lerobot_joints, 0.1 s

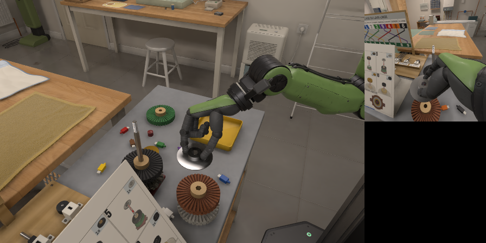R joints -5 -3 119 -62 47, 503 -119 201, 38 48 -79, 80 -59 3, 16, tips 16 24 124, 15 66 126, 7 44 66, -10 42 59. Torso joints 852. Camera 604 251 594, -15 -76 -63, -98 21 -1
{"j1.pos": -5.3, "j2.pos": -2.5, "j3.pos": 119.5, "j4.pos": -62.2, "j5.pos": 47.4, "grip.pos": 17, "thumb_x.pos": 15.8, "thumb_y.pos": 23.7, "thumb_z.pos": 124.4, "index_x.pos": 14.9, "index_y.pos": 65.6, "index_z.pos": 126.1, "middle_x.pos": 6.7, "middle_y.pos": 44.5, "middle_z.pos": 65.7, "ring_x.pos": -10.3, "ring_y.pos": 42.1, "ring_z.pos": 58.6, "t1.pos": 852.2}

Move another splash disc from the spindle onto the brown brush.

{"j1.pos": -8.5, "j2.pos": -3.7, "j3.pos": 113.4, "j4.pos": -52.8, "j5.pos": 45.8, "grip.pos": 1, "thumb_x.pos": 16.7, "thumb_y.pos": 30.5, "thumb_z.pos": 123.6, "index_x.pos": 15.4, "index_y.pos": 58.2, "index_z.pos": 124.8, "middle_x.pos": 6.7, "middle_y.pos": 44.5, "middle_z.pos": 66.7, "ring_x.pos": -10.3, "ring_y.pos": 41.9, "ring_z.pos": 58.4, "t1.pos": 852.2}
